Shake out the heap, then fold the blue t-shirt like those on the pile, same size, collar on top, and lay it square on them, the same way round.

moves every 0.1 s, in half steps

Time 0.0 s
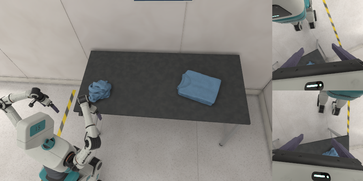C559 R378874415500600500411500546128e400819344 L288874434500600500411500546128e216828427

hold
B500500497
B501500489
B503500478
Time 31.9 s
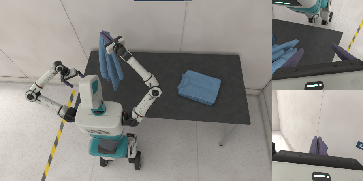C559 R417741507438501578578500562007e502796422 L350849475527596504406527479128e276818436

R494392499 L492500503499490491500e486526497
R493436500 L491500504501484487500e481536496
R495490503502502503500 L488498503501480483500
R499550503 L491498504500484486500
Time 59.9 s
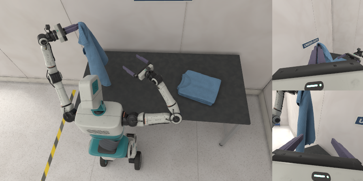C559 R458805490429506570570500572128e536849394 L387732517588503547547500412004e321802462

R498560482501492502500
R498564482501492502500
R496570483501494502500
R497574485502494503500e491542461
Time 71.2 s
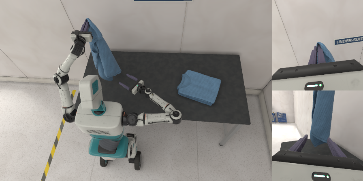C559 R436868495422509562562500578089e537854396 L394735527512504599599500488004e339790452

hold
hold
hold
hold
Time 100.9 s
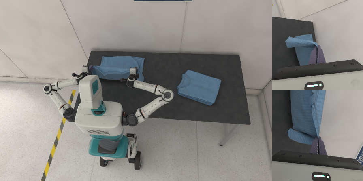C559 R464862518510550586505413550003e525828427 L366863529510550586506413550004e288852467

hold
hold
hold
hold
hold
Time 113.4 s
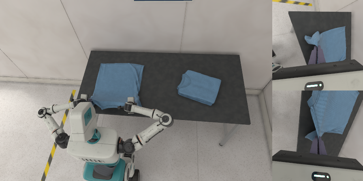C559 R456898453507584554503445584003e518833383 L359898464506584554517445582004e283860418

R504442538502494496500 L504442538502504503500
R505444540502496496500 L508444541502504503500
R504446543502496496500 L506446542502504503500
R504448543502496496500 L504446543504504502500
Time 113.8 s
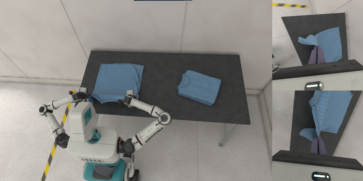C559 R457885462507583555498445583003e516829384 L360885473506583555521445581004e287855422

R504450543503496498500 L506448544504504502500
R507450546505496497500 L506452544504504502500
R506452549504496495500e480478513 L507454546504506502500
R504458545502496496500 L504456545504506502500
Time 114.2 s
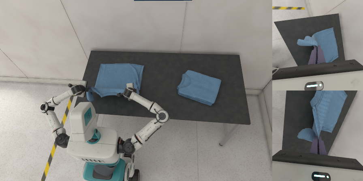C559 R458874472507582557494443582003e512825387 L362874483507582556525444579004e292850425

R502474528 L502474528
L501492509503500501500
hold
L500500500
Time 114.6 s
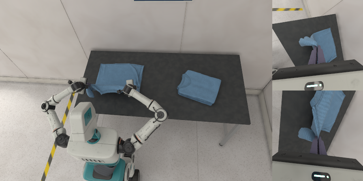C559 R459871476507581558493443582003e511824388 L362871487507582557527443578004e293848426

L500500500
hold
hold
hold
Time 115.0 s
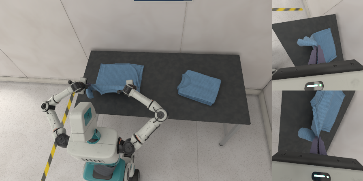C559 R459871476507581558493443582003e511824388 L362871487507582558526443578004e293848426

hold
hold
hold
hold
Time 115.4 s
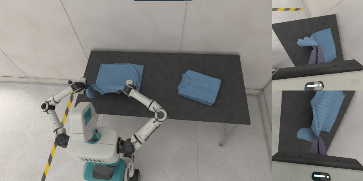C559 R459871476507581558493443582003e511824388 L362871487507581558526443578004e293848426

hold
hold
hold
hold
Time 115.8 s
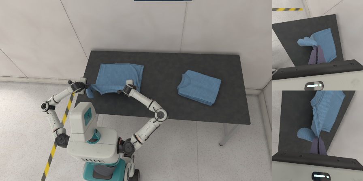C559 R459871476507581558493443582003e511824388 L362871487507582558526443578004e293848426

hold
hold
hold
hold
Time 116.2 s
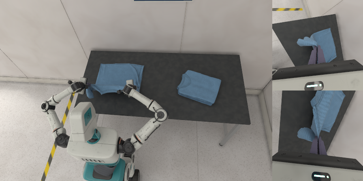C559 R459871476507581558493443582003e511824388 L362871487507582558526443578004e293848426

hold
hold
hold
hold
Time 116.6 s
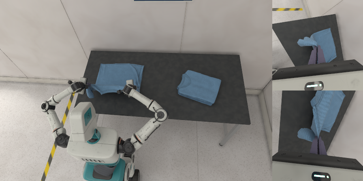C559 R459871476507581558493443582003e511824388 L362871487507582558526443578004e293848426

hold
hold
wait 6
R497520478498492497500 L498520479499506503500
R494540458496484493500 L497542459497514507500
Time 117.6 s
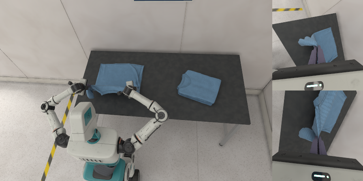C559 R458874473506582557488444582003e512824387 L362874484507582557530444577004e292849425

R494548451496484493500 L497548452496516508500
R493546454494484494500 L496546455496516508500e473510482
R493546457494484494500 L497546456497516507500
R492544459494484494500 L498544458497516507500
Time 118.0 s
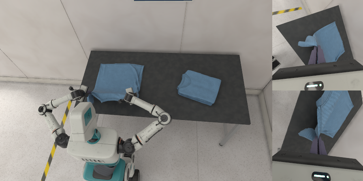C559 R457885463503584555475448582003e516829384 L361885474510583554542447574004e286853421

R492542462494484494500 L499542462496516508500
R492542467496482493500e511508488 L499542467496516508500
R489542469497478492500 L503542469498520508500
R486538471499476491500 L507538471501526509500
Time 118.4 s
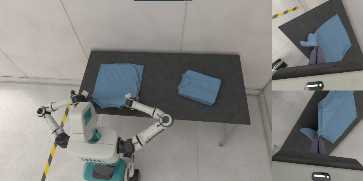C559 R455893456500585553462451579003e519831381 L361893467512585552554451569004e283856418

R482538473499474491500 L512538471501528509500
R480538477500472493500 L516538473501528509500
R477536479500472493500 L519536475503528508500
R474534479499474491500 L519534475503526508500
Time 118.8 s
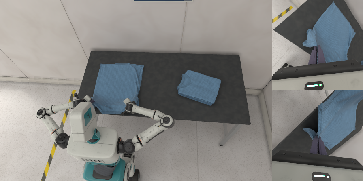C559 R450902450494585552442455567003e520835381 L365902461518585550572454552004e281860416

R473534482501474490500 L521534477503526508500
R475534483502472492500 L522534478503528508500
R476532485502470492500 L520534479504530509500
R478532486503468491500 L518532481507532510500
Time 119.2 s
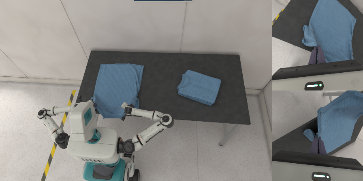C559 R444909447489585552425459552003e519837383 L370910456522585548585459533004e281863416

R477532487505468489500e500510507 L518532483508532509500
R477532487505468489500e498508508 L518532483508532509500
R478532488505468489500e498508508 L518530483506532508500
R479530490505468489500e500508507 L519530485506532508500
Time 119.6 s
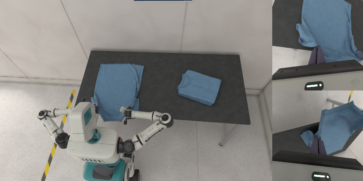C559 R439917444483584552412464530003e519840385 L374917452528584547593464509004e280866415

R478528493506468491500e494508509 L520530487508532509500
R478528493506468491500 L521528488508532509500
R479528494506470491500 L521528491508530509500e501506502
R479528497508472490500 L520528494509528506500e503502501
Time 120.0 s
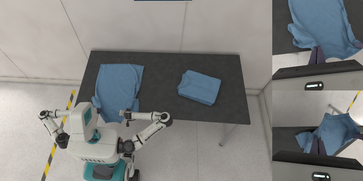C559 R434923443477583551405470506003e518842387 L378923450533583545594471484004e281868415

R478526500508474490500 L520526494509526506500
R478526500506474491500 L520526494509526506500
R480524499507474493500 L521526496509526506500
R480524499507474493500 L521524496509526506500
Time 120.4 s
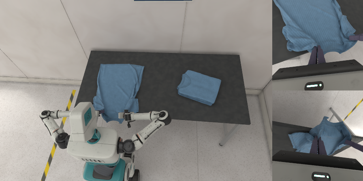C559 R429929443472582550404477485003e515844391 L383929449538582543590477464004e282870415

R478524500508474490500e494518516 L521524496510526508500
R480524499506476491500e496524512 L519522497509524506500
R488514501504486495500e497518507 L512512497505514504500
L503504498
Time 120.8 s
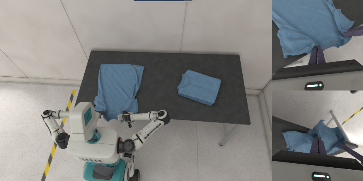C559 R426933443470581550406483471003e514848394 L386933448541581542585483450004e284872417

hold
hold
hold
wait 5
R498504508 L500502507
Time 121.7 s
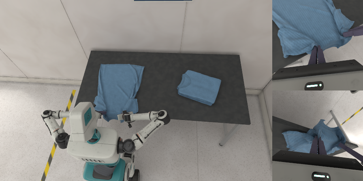C559 R426933443470581550406483471003e514848394 L386933448541581542585483450004e284872417

R497506517501500502500 L498506516499502498500
R497506517 L498506516
R498504511500500500509 L499504510500500500508
R499502506 L501502504
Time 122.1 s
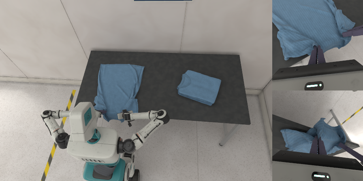C559 R426934446469581550406482471003e513849395 L386934451541581541585482450004e283872416

hold
hold
hold
hold
R500500500500500500512 L500500500500500500512
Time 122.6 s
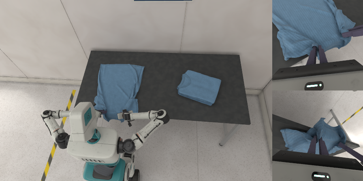C559 R426934446469581550406482471012e513849396 L386934451541581541585482450012e284872416

L500498500
R501498502500500500512 L500498500500500500512
R501496502 L500496500
R500494500 L500494500
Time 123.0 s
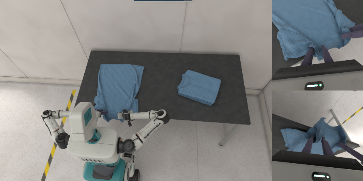C559 R426933446469581550406482471036e513849395 L386934451541581541585482450036e284872416

hold
hold
hold
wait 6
R514456486496504498503 L483458489497496502503
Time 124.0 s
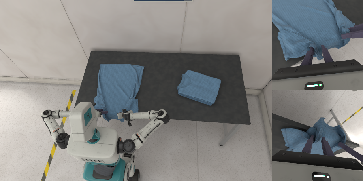C559 R426932446470582549406482472036e513848395 L385932451541582541585482451036e284872416

R528418474492508498504 L470418479492492506504
R533420473491510497500 L465418480490490507500e484444498
R532444483488510496506e509450467 L465442490490490507506
R534470497484512494500 L463470506488488511500
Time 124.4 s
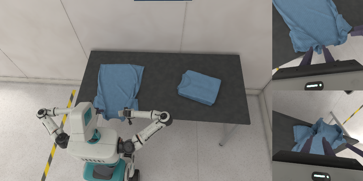C559 R433916441475586545404482480042e517837387 L378917448534586538589483458042e280861415

R537490509482514491500 L463490517484486513500
R538498521481514489500 L466498532483486514500
R540498531481514489504 L466498542483486514504
R539500541481514489500 L467500551483484514500
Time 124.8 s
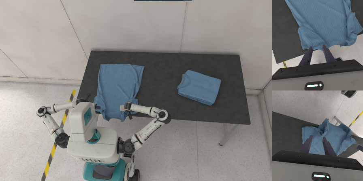C559 R442916447487593534401488493046e514832388 L370916455521593529595488471046e282858418

R539500548481516489500 L467500558484484516500
R539500551482516491500 L468500560484486516500
R540500550482514491504 L469500559486486514504
R540502546481514489500 L472500555486484514500
